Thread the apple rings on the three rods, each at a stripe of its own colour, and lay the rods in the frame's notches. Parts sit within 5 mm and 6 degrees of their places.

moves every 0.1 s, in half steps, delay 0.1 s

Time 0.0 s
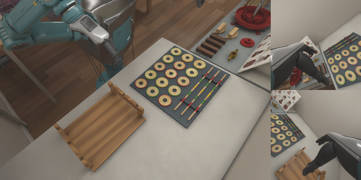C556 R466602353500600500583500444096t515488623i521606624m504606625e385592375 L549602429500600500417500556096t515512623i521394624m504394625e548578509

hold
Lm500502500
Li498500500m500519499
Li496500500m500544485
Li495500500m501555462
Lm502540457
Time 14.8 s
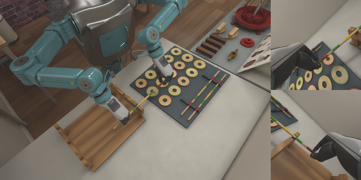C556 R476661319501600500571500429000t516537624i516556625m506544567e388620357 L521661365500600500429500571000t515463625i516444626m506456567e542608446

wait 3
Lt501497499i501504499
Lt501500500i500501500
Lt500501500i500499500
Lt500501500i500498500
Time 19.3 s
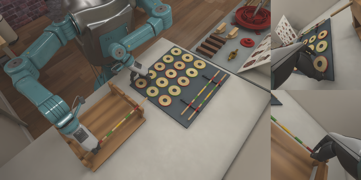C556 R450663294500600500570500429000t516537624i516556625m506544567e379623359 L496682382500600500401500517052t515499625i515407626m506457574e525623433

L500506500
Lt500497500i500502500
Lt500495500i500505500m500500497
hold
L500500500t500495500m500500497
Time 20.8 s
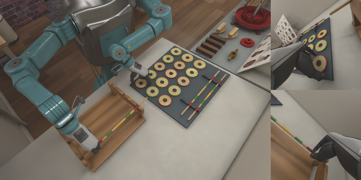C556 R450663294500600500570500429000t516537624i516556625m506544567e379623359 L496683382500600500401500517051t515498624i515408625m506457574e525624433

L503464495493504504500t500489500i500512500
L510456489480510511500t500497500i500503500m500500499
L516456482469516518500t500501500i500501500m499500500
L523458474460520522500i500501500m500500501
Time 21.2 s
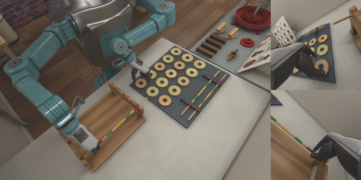C556 R449663294500600500570500429000t516537624i516556625m506544567e379623359 L497675380495599490403497522036t515488625i515418626m506456574e529621435

L526464469456522523500t500496500i500506500m500500499
L529474464454524523500t500499500i500502500m501500500e579510555
L532482460455524525500t500499500i500501500e573522557
L533484457455524525500t500498500i500499500m500500501e565534557
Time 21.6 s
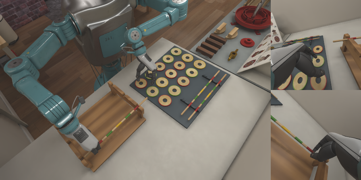C556 R450663294500600500570500429000t516537624i516556625m506544567e379623359 L502668372474589461409491540033t515488625i515422626m507457574e545620445

L533486455454524523500i500499500
L531486456454524523500
L531488456455524525500
L529492456456522523500
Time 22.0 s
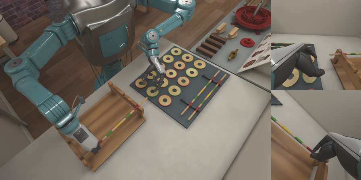C556 R450663294500600500570500429000t516537624i516556625m506544567e379623358 L507664362452566442419492558032t515486625i515421626m506457574e557629457

L521496458461518519500
L501504461469514518500e496552507
L484510467477512514500
L483508481
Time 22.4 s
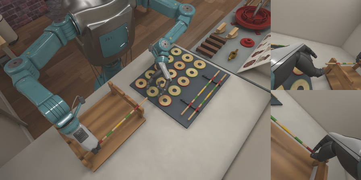C556 R450663294500600500570500429000t516537624i516556625m506544567e379623358 L509662353436543436428499570032t515486625i515421626m506457575e560641463

hold
L500500500498500500500
hold
hold
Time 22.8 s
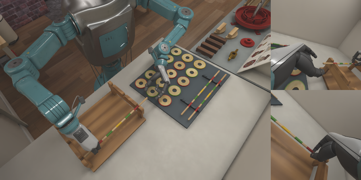C556 R450663294500600500570500429000t516537624i516556625m506544567e379623358 L507663352434539435430500571032t515486625i515421626m506457575e558645462

R492488494 L497498505505498495500t500503500i500497500
R485476487 L493496512512496491500t500508500i500491500
R471480474 L488494517517496486500t500513500i500487500
R463494464 L485496522520496481500
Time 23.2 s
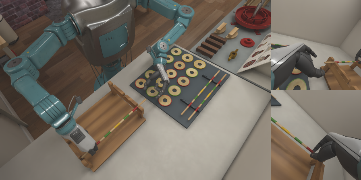C556 R447660292500600499570500429000t516537624i516556625m506544567e379622358 L507663353437545436428499570040t515491625i515415626m506457575e559643462

R468506469 L483496525524496478500
R481510482 L482494527527494477500e491434478
R492512492 L480494529527494477500e484434475
R497514497 L482494529527494477500
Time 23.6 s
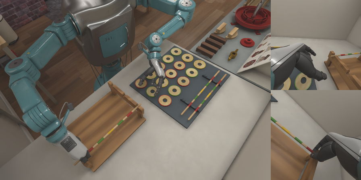C556 R442661286500600500570500429000t516537624i516556625m506544567e380623358 L504663359449565444426499567052t515499625i515407626m506457575e558632458

R500512500 L482494527527494477500
L482496527527494477500
L480496527527494477500
L482494527527494477500e463452472
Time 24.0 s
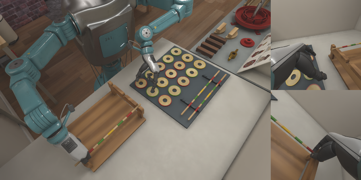C556 R442663286500600500570500429000t516537624i516556625m506544567e380623358 L500662365463582457422499563052t515499625i515407626m506457575e553621453

L482494527527494477500e458456471
L482496527527494475500e454458472
L479496525527496475500
L481498525526494478500
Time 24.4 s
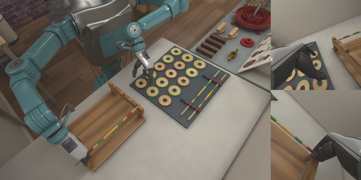C556 R442663286500600500570500429000t516537624i516556625m506544567e380623358 L497662372480594473420500559052t515499625i515407626m506457575e544612447

L483508523524494480500
L488520517522496480500e459504473
L492532508517498486500e474526477
L497538503510498491500e483534481
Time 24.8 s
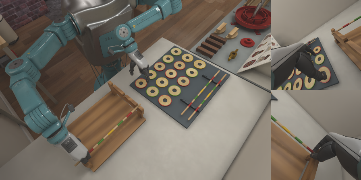C556 R442663286500600500570500429000t516537624i516556625m506544567e380623358 L494665377495599489418502557052t515499625i515407626m506457575e535608441

L500526500
hold
hold
hold
L500502502502492500500
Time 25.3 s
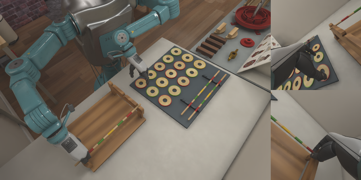C556 R442663286500600500570500429000t516537624i516556625m506544567e380623358 L494669377498600492417503556052t515499625i515407626m506457575e533613438

L501506506502484500500
L500510508504478499500
L502512510506474499500
L503512512506468501500
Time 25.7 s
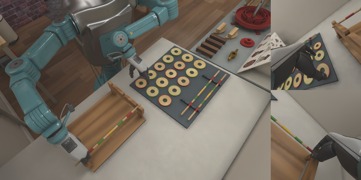C556 R442663286500600500570500429000t516537624i516556625m506544567e380623358 L494670378499600493412502548052t515499625i515407626m506457575e531614437

L503514514506466501500
L503514514506468499500
L502514510506472499500
L504520507504480499500
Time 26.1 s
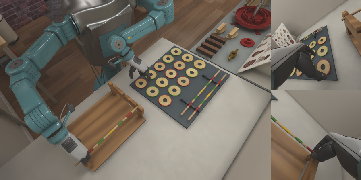C556 R442663286500600500570500429000t516537624i516556625m506544567e380623358 L495673381500600498403500526052t515499625i515407626m506457575e526617435

L501526506502488500500
L500518502
hold
hold
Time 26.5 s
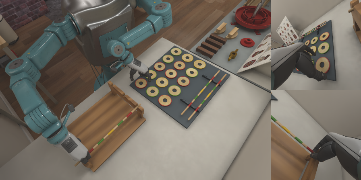C556 R442663286500600500570500429000t516537624i516556625m506544567e380623358 L495677382500600500401501516052t515499625i515407626m506457575e524620433

L500512500e498498499
L500522500e498506499
L500526500e500518498
L500524500e502522500
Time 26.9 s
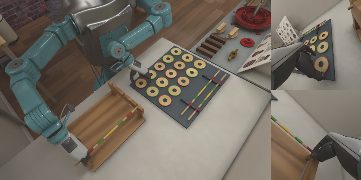C556 R442663286500600500570500429000t516537624i516556625m506544567e380623358 L495679382501600500401501516052t515499625i515407626m506457575e524621433

R500500500 L500516500e502516500
hold
hold
hold
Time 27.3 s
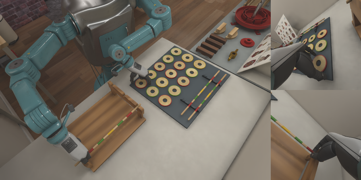C556 R442663286500600500570500429000t516537624i516556625m506544567e380623358 L495683382500600500401500516052t515499625i515407626m506457575e524624433

Lt500495500i500505500
Lt500490500i500510500
Lt500489500i500511500
Lt500499500i500501500
Lt500497500i500503500m500500498
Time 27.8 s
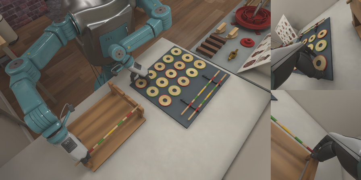C556 R442663286500600500570500429000t516537624i516556625m506544567e380623358 L495683382500600500401500516043t515493625i515414626m506457574e524624433

Lm500500497
L501490498t500495500i500505500m500500497
L503472497497502503500m500500497
L506460492487508507500t500495500m500500497
L513456487475514514500i501505500m500500497
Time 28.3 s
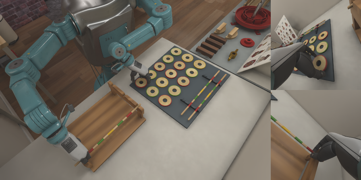C556 R442663286500600500570500429000t516537624i516556625m506544567e380623358 L496679381499600497402499517041t515492625i515415626m506456570e525622434

L519458477463518519500m500500497
L524460472458522522500
L527466467454524523500
L530478462455524525500e577516556
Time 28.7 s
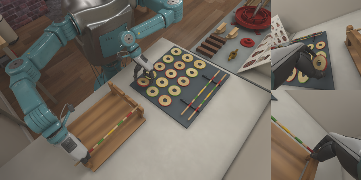C556 R442663286500600500570500429000t516537624i516556625m506544567e380623358 L499670375483595472406493532041t515492625i515416626m506456567e538620441

L531484458455524525500e572528559
L533486457454524523500e563540559
L533486457454524523500e555550559
L533488455455524525500e546556555
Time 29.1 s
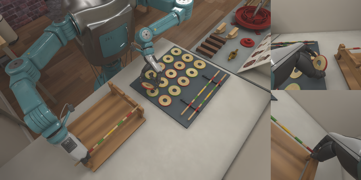C556 R442663286500600500570500429000t516537624i516556625m506544567e380623358 L505665366461576448415491552041t515492625i515416626m506456567e553625453

L531490456455522525500e532560548
L527492457458520522500
L511498460463518519500
L491510463473514515500
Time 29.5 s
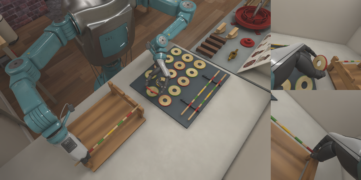C556 R442663286500600500570500429000t516537624i516556625m506544567e380623358 L510662356441550437426497567041t515492625i515416626m506456567e560637463

L483512473481508509500t502495500m500499499
L489506486
hold
L500500500500500502500
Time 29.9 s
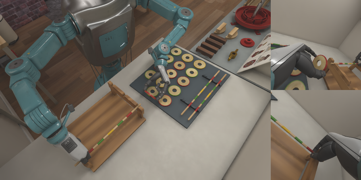C556 R442663286500600500570500429000t516537624i516556625m506544567e380623358 L508663351435539435429500571041t516492625i515416626m506455566e558646462

hold
hold
R516500515 Lt499495500i500505500
R530500532502500500500
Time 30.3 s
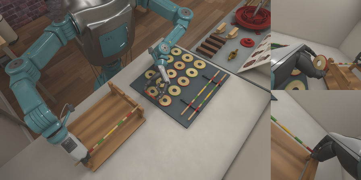C556 R442663286500600500570500429000t516537624i516556625m506544567e380623358 L508663351435539435430500571041t516492625i515416626m506455566e558646462

R537500536
R533500533 L498502499
R522502522 L489504488495500503500
L478504478490500509500
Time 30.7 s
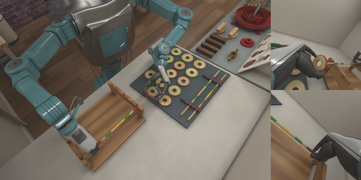C556 R449663294500600500570500429000t516537624i516556625m506544567e379623358 L507663351435539435429500571041t515492625i515416626m506455566e558646462

L471504472489500513500
L471502472490500511500e470532478
R500498500 L478494478494500508500e479514482
R500494500 L487484487497500503500e490498486
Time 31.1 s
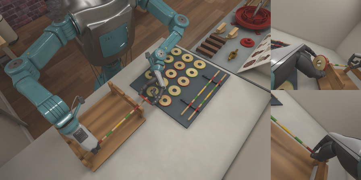C556 R449663294500600500570500429000t516537624i516556625m506544567e379623358 L501664345432529433430500571041t515492625i515416626m506455566e553654459

R500482500 L492474492e497484488
R500468500 L492466494e502474489
R500456500 L492456494503500497500
R500452500 L489452490508500492500
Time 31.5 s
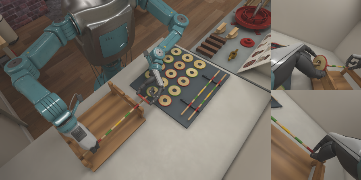C556 R449658294500600500570500429000t516537624i516556625m506544567e379622358 L499658343432528433430500571041t515492625i515416626m506455566e551651456

R500464500e504482501 L478460478513500487500
R500482500e502486501 L467478467518500481500
L454490453515500484500
R500502500 L444498447510500489500
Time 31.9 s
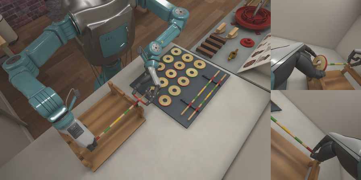C556 R449652294500600500570500429000t516537624i516556625m506544567e381619358 L494651338435541436430500571041t515492625i515416626m506455566e549637449

R500520498 L452518454508500492500e440486455
R500536498 L465534465506498492500e451496466
R500548500 L478544478506498492500
R500548502 L487548487510500489500
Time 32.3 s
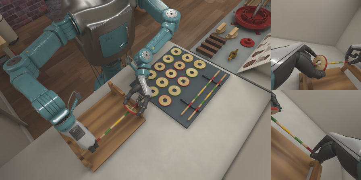C556 R449657294500600500570500429000t516537624i516556625m506544567e380620358 L485656329438549439430500571041t515492625i515416626m506455566e536633439

R500532500 L492536492515500484500
R500514500 L492518494518500481500
R500504500 L495506497513500487500
L498502499
